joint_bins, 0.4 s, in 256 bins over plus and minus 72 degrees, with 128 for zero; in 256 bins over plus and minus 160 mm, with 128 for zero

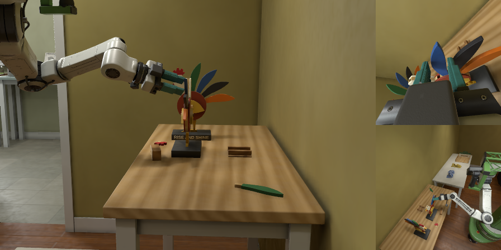R joints -108 63 88 129 -22 -51 1, 776 289 1046, 90 32 -31, 0 -70 -72, 37. Torso joints 440. Base. Camera 886 -1056 1175, -6 98 -19, 100 6 0

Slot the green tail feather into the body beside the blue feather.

120 131 131 137 127 128 126 99 128 128 128 128
